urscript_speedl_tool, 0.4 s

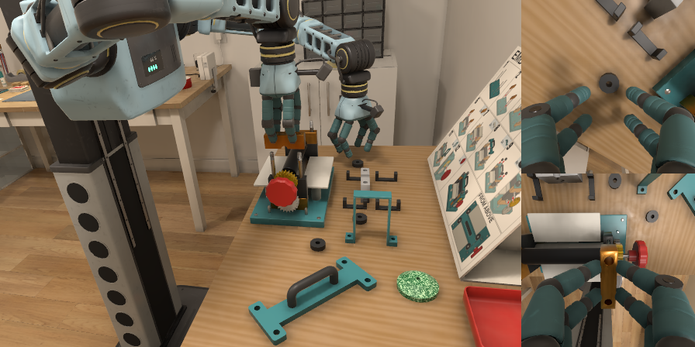R 16 276 686, 0 100 0, -24 0 -97, 11, tips 19 -13 130, 19 15 130, -19 14 130, -19 -14 130. L 188 412 887, -1 100 0, -90 -1 -44, 38, tips 18 27 131, 19 -27 131, -19 -27 131, -19 27 131. Base. Camera 1257, -5 46 89, 99 10 0

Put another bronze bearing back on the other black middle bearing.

speedl(in_tool([-0.001, -0.001, 0.027, -0.02, -0.02, -0.02]), a=5) # right
rq_move(254) # right
set_thumb([0.000, 0.000, 0.000]) # right
set_index([0.000, 0.000, 0.000]) # right
set_middle([0.000, 0.000, 0.000]) # right
set_ring([0.000, 0.000, 0.000]) # right
speedl(in_tool([0.000, 0.000, 0.000, 0.00, 0.00, 0.00]), a=5) # left
rq_move(168) # left
set_thumb([0.000, 0.000, 0.000]) # left
set_index([0.000, 0.000, 0.000]) # left
set_middle([0.000, 0.000, 0.000]) # left
set_ring([0.000, 0.000, 0.000]) # left
set_base([0.000, 0.000, 0.000])
